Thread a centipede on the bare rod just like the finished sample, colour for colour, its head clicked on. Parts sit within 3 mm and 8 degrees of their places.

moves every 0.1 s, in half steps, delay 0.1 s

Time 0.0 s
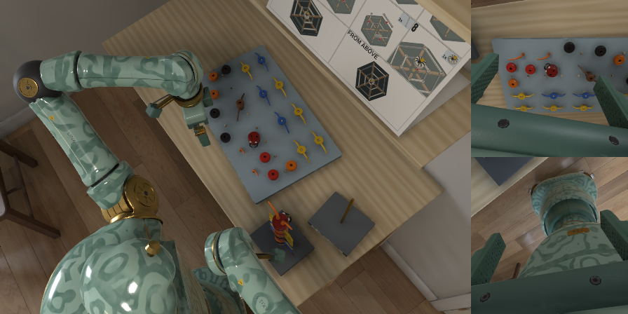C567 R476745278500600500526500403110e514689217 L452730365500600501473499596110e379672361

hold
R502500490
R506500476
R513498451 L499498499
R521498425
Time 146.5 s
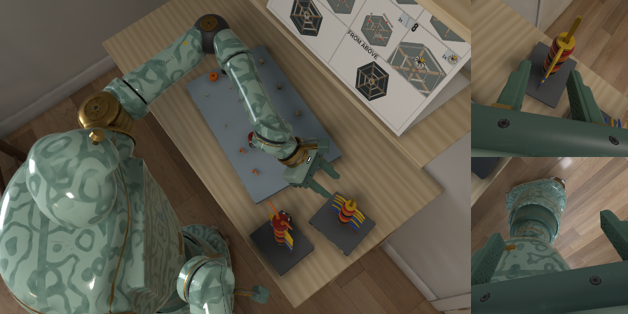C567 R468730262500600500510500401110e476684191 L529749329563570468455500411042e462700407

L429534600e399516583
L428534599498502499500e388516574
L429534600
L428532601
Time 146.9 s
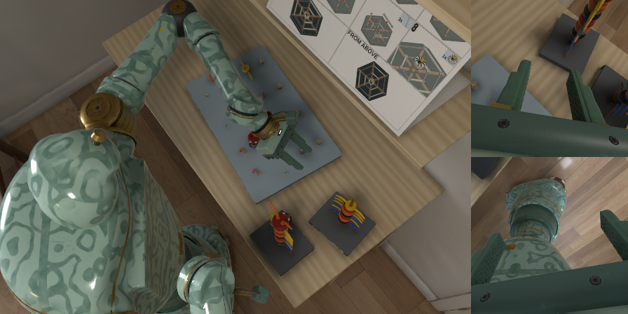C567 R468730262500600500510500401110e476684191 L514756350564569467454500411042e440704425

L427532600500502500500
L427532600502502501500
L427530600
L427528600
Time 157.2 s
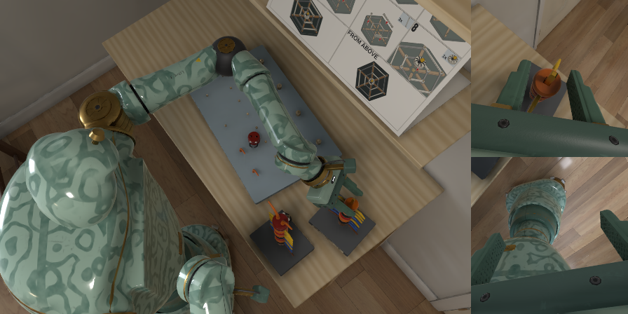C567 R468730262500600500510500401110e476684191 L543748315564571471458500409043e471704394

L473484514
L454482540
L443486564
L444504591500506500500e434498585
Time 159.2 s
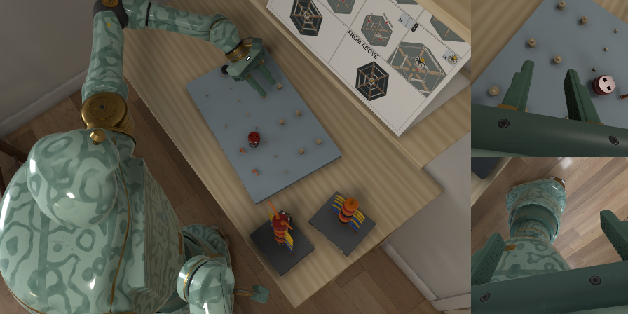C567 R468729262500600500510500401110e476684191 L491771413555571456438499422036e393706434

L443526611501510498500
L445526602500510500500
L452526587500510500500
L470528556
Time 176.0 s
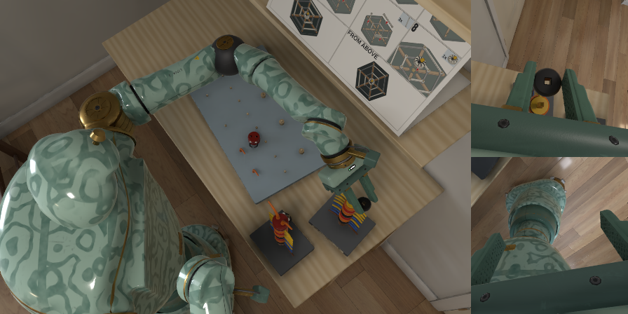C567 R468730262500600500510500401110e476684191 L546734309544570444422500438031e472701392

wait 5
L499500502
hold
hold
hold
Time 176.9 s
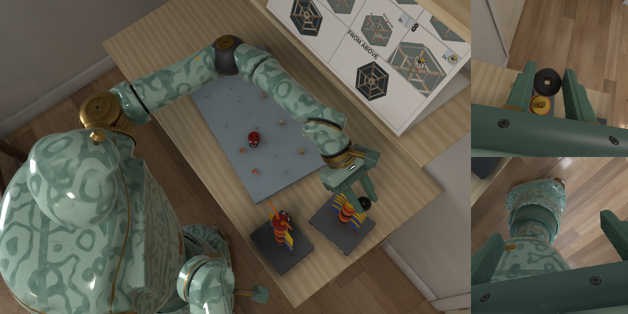C567 R468730262500600500510500401110e476684191 L546734309544571445422500438031e472701392

L490498510
L482500519500498500500
L480502522
L482504519
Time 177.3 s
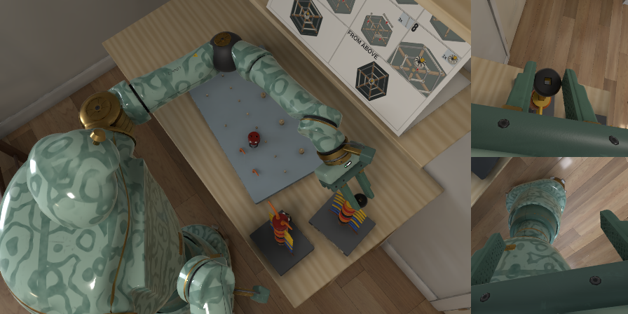C567 R468730262500600500510500401110e476684191 L544734312545571445422500437031e471701395

L488508511
L496512505
L500514500
L500516500
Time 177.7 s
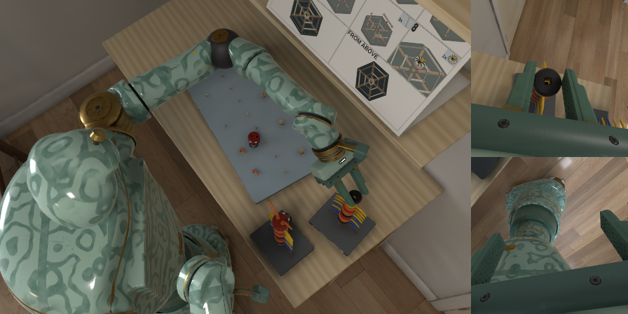C567 R468730262500600500510500401110e476684191 L542736314545571445422500437031e469703398

L498522499500498500500
L499528502
L500524500
L499516502500500500512
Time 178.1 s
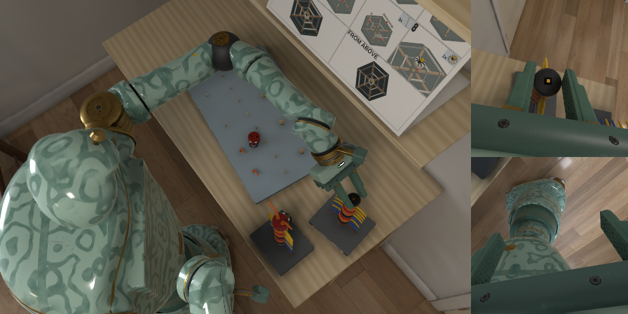C567 R468730262500600500510500401110e476684191 L542741314545570445423500436031e469705398

L499510502
hold
L500500500
hold
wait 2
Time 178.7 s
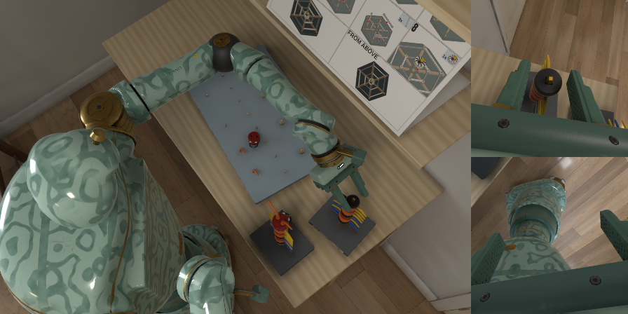C567 R468730262500600500510500401110e476684191 L542743314545571445423500436043e469706398

hold
L498498499
hold
L498498499
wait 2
L491490511
L480484522500500500505
L458488543
L437500562502500501500
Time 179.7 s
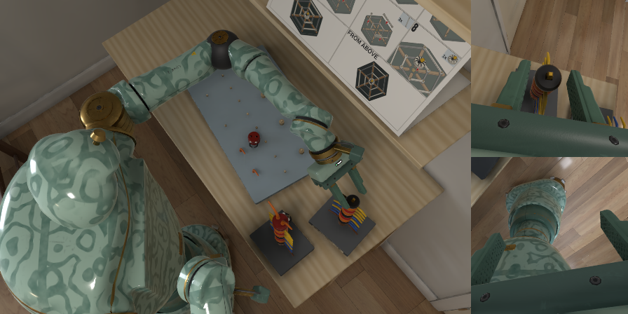C567 R468730262500600500510500401110e476684191 L541741316545570445423500436043e467705401

L422530574511502509500
L415560576520504516500
L413574576523508519500e448494548
L412576580525510520500
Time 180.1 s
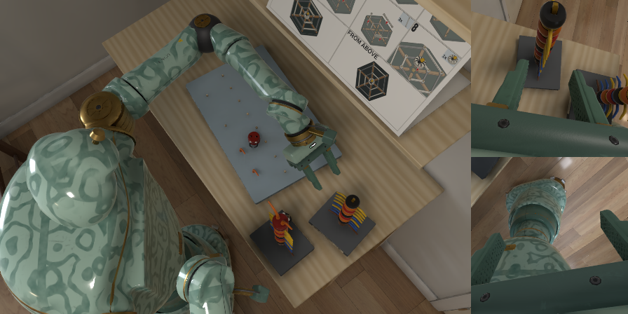C567 R468729262500600500510500401110e476684191 L525747331541576450422500437048e456705414

L414572587528514520500
L416568591528518520500
L419566594528524520500
L419564597530528520500
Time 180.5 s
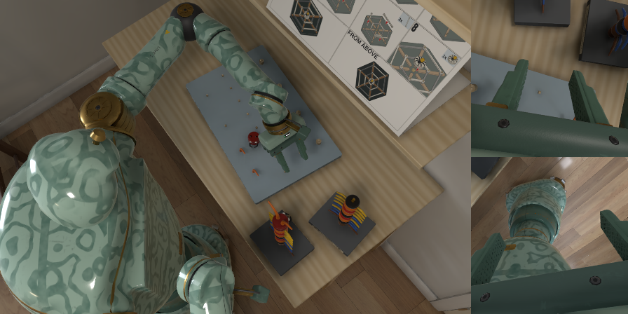C567 R468729262500600500510500401110e476684191 L507762349526589462417501445048e444705423

L418562598536528519500
L418560598540528517500
L421556591541524516500
L430550580539520516500e481496508
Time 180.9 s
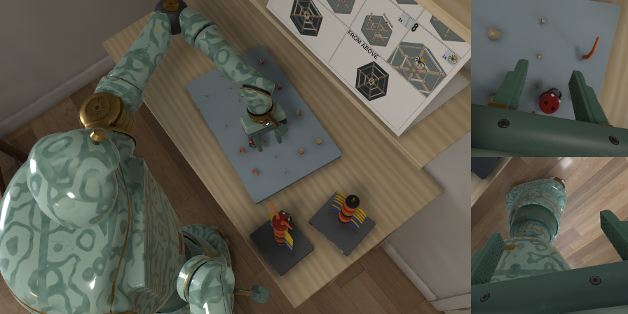C567 R468730262500600500510500401110e476684191 L490775369508598482407501463048e434705428

L454542553525512510500e493496502
L477534525
L492520509
hold
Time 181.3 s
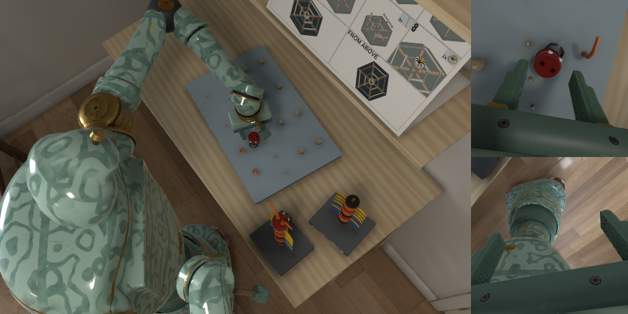C567 R468730262500600500510500401110e476684191 L480784381501600499404500472048e431705429

hold
hold
L501510498502500501500
L503522497
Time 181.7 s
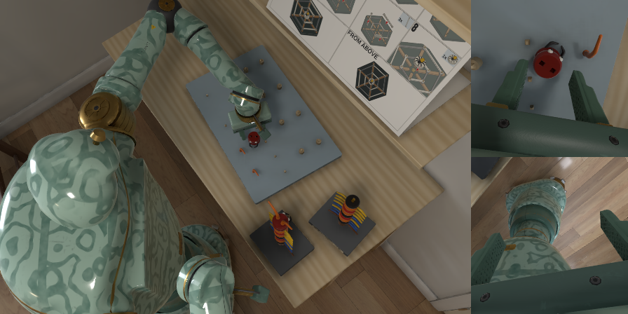C567 R468729262500600500510500401110e476684191 L480785381500600500404500472048e431705429

L501536498
L501544498
L500538500
L500524500
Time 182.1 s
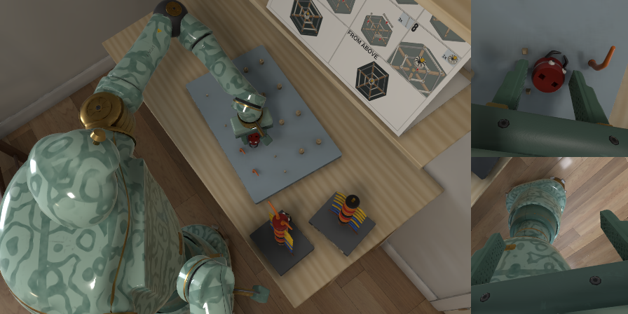C567 R468730262500600500510500401110e476684191 L480793381499600500404500472048e434708428

L500510500
hold
hold
L500500500500500500478
hold
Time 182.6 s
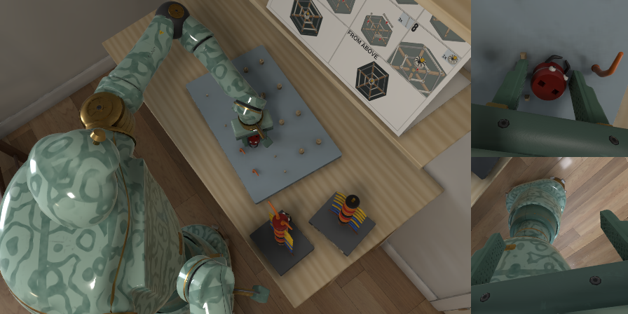C567 R468729262500600500510500401110e476684191 L480796381500600500404500472048e435709428

hold
hold
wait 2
L498486499
L500468497
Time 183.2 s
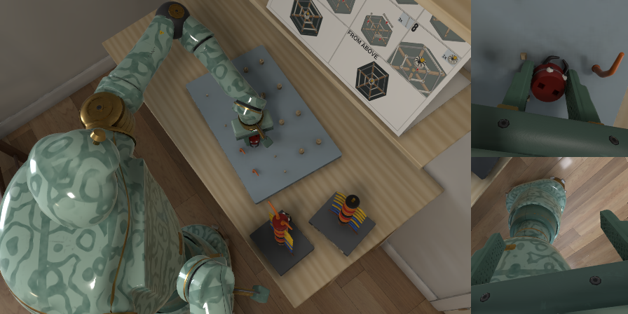C567 R468730262500600500510500401110e476684191 L480796381500600500404500472036e435709428

L505442491
L515424479500502500500
L535426451500510500500
L555436426498520499500
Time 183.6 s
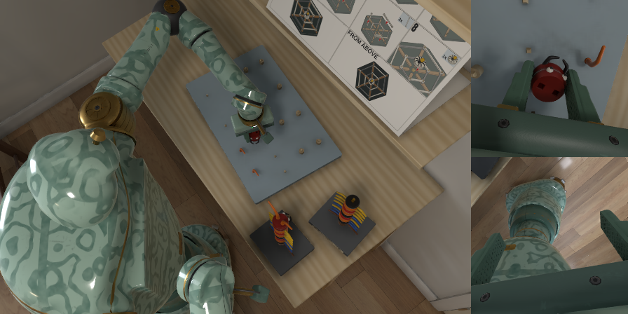C567 R468729262500600500510500401110e476684191 L482785379500600500404500472036e434705428

L566442415499528502500
L568442413500532500500
L565438416501534498500
L563436420503534500500
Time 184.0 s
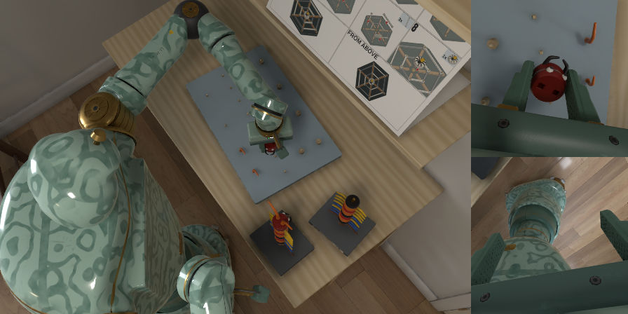C567 R468730262500600500510500401110e476684191 L495772362500600500400500491036e451699417

L566434422504530498500
L570432423504528498500
L572434427501524498500
L575434430498522499500
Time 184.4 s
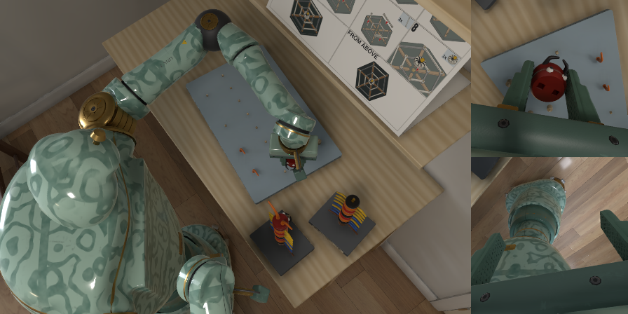C567 R468730262500600500510500401110e476684191 L510758345500600503401500514036e466690400

L578434432497520497500
L577436434497518497500
L573442438498516499500
L564450446497514500500
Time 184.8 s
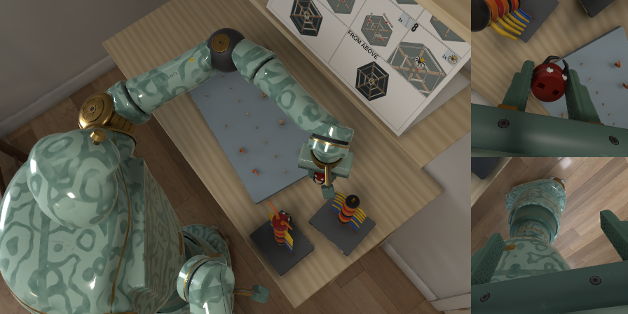C567 R468730262500600500510500401110e476684191 L526744330500600502404500528036e474684380

L546466465
L528484481498504499500
L512496494500502497500
hold
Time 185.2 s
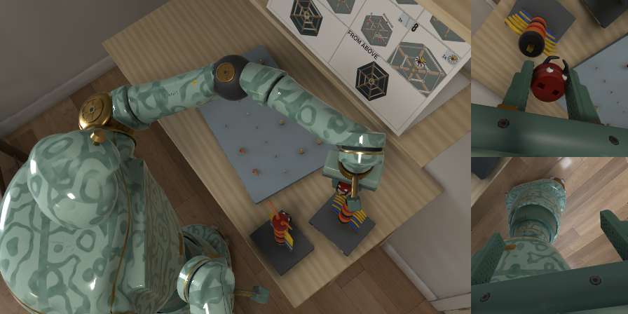C567 R468730262500600500510500401110e476684191 L537736322499600500406499535036e477682363

L500498500
hold
hold
L506500487500516500500
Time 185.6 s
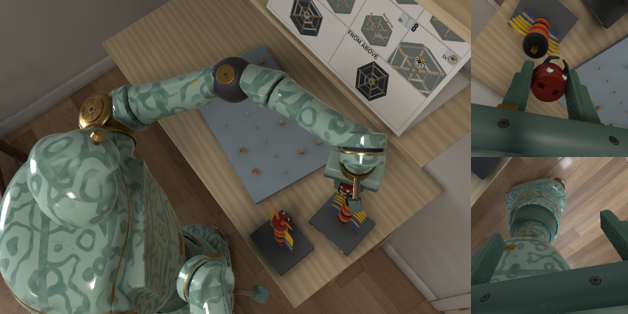C567 R468730262500600500510500401110e476684191 L537736321500600500407500536036e477683363

L513502472500528500500
L515506466500522500500
L514508470
L508510483
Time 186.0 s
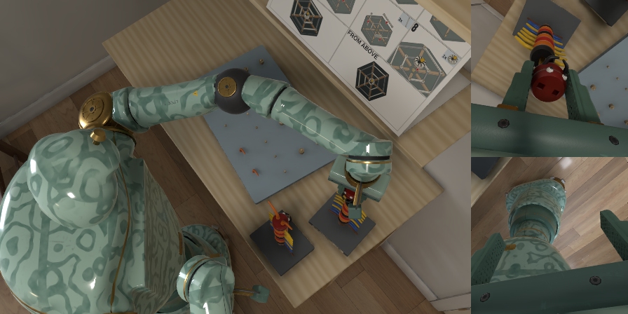C567 R468730262500600500510500401110e476684191 L539737317500600500412500548036e478684356

L503512497
L500512500
L500510500
L498512499
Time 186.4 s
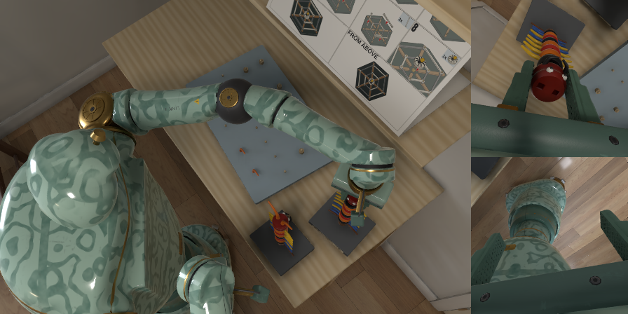C567 R468730262500600500510500401110e476684191 L541739315500600500412500548036e479686353

L500516500
L503518500
L503518500
L503518500
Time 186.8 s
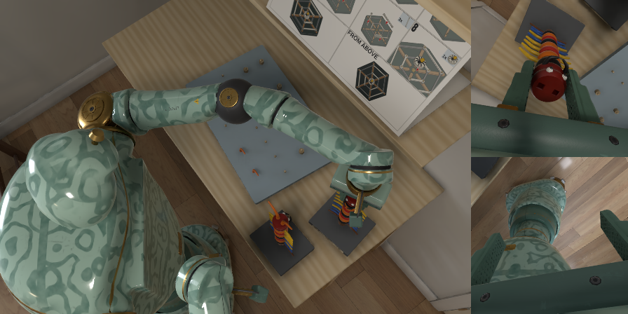C567 R468729262500600500510500401110e476684191 L540741315500600500412500548036e479687353

L503518500
L503516500
hold
L503504500
L503500500
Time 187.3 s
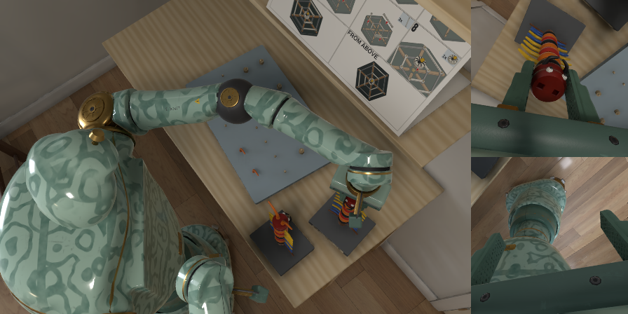C567 R468729262500600500510500401110e476684191 L540742315500600500412500548036e479688353

L503496500
L503494500
hold
hold
L500496500
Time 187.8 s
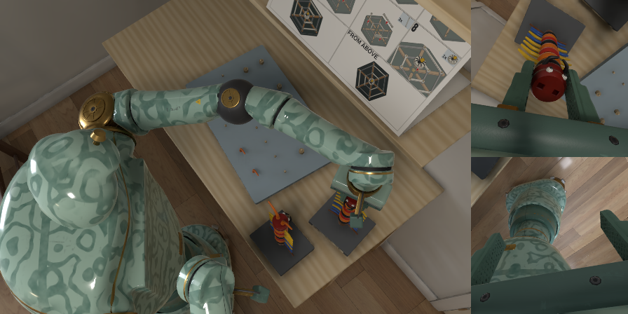C567 R468729262500600500510500401110e476684191 L540742315500600500412500548036e479688353

L500498500500500497512
hold
L500498500500500500500
L500498500
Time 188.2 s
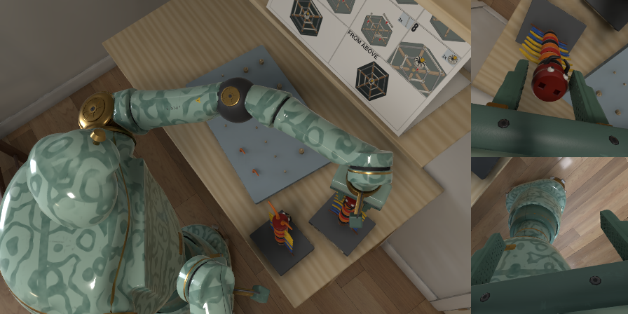C567 R468729262500600500510500401110e476684191 L541742315501600500412501548048e479687354

L500496500
L500484500
L496466499
L488436496
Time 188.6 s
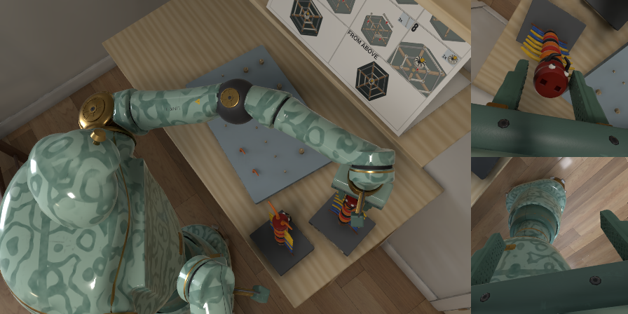C567 R468730262500600500510500401110e476684191 L541739315500600500412500548048e479687353

L479412491500494500500
L472414487499464502500
L469428485496430502472
L468442489496410502500
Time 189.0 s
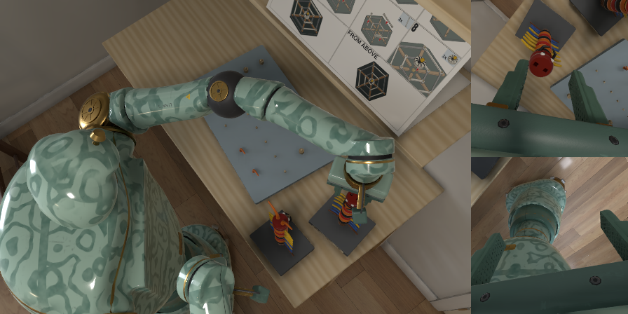C567 R468729262500600500510500401110e476684191 L536723312500600499405501532047e476678352

L465452495496404502500
L462462503497404503500
L460470508497404503500
L458482517499402502500
